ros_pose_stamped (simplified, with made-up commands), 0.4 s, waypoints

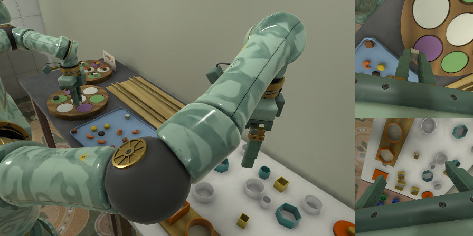R 497 -470 295, -1 0 -100, 77 64 0, 110. L 413 216 82, 1 -1 -100, 79 61 0, 16. Base. Camera 117 -653 634, 56 58 -59, 74 -67 5
right_pose: {position: {x: 0.4974, y: -0.4704, z: 0.2946}, orientation: {x: -0.422, y: -0.907, z: 0.001, w: 0.003}}
right_gripper: {position: 0.1100}
left_pose: {position: {x: 0.4131, y: 0.2161, z: 0.0817}, orientation: {x: 0.439, y: 0.898, z: -0.003, w: 0.004}}
left_gripper: {position: 0.0155}
base: {forward: 0.0000, left: 0.0000, turn_left: 0.000}

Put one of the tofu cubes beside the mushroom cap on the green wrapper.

right_pose: {position: {x: 0.4973, y: -0.4704, z: 0.2947}, orientation: {x: -0.422, y: -0.907, z: 0.001, w: 0.002}}
left_pose: {position: {x: 0.4012, y: 0.3217, z: 0.0767}, orientation: {x: 0.339, y: 0.941, z: -0.001, w: 0.002}}
left_gripper: {position: 0.0154}
base: {forward: -0.0003, left: 0.0000, turn_left: 0.001}
